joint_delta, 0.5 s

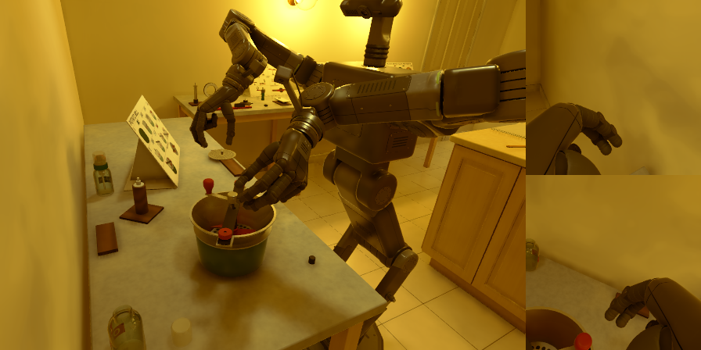R joints 122 26 -110 111 -105 63 -79, 467 -11 310, 2 24 -97, 100 -8 0, 49, tips 14 15 125, 24 79 126, 6 80 126, -10 41 63, -22 40 56. L joints 127 54 -126 123 -136 82 -13, 526 294 332, 74 -20 -64, -26 -97 0, 44, tips 15 -17 124, 23 -77 126, 6 -76 125, -10 -40 66, -22 -40 60. Torso joints 378. Base. Camera 722 721 584, -43 -80 -43, -89 45 5

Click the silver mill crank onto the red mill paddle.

R511675453568409517668501t500499500i500500500m500500500r500500502l500500503 L500501499499499499499500t500500500i500500500m500500500r500500500l500500500 B500500500
